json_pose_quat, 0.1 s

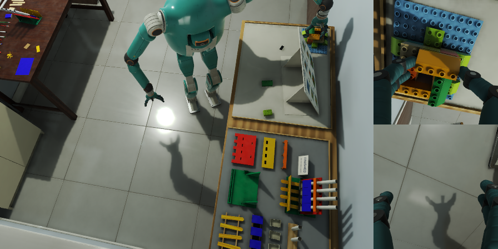R 72 -418 339, 0 -1 -100, 1 100 -1, 126, tips 0 -75 146, 12 74 147, -12 74 147. L 255 706 855, 5 3 -100, -31 -95 -4, 65, tips 0 41 145, 12 -35 149, -12 -47 147. Base. Camera 1244 -280 2304, -42 3 -91, 28 95 -10
{"right": {"position": [0.072, -0.418, 0.339], "rotation": [0.000, -0.003, -1.000, 0.003], "gripper": 0.126, "thumb": [0.000, -0.075, 0.146], "index": [0.012, 0.074, 0.147], "middle": [-0.012, 0.074, 0.147]}, "left": {"position": [0.255, 0.706, 0.855], "rotation": [0.017, -0.987, 0.158, -0.023], "gripper": 0.065, "thumb": [0.000, 0.041, 0.145], "index": [0.012, -0.035, 0.149], "middle": [-0.012, -0.047, 0.147]}, "base": [0.000, 0.000, 0.000]}

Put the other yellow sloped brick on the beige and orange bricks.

{"right": {"position": [0.072, -0.418, 0.340]}, "left": {"position": [0.254, 0.705, 0.854], "rotation": [0.016, -0.987, 0.158, -0.021], "gripper": 0.067, "thumb": [0.000, 0.042, 0.145], "index": [0.012, -0.038, 0.149], "middle": [-0.012, -0.050, 0.147]}}
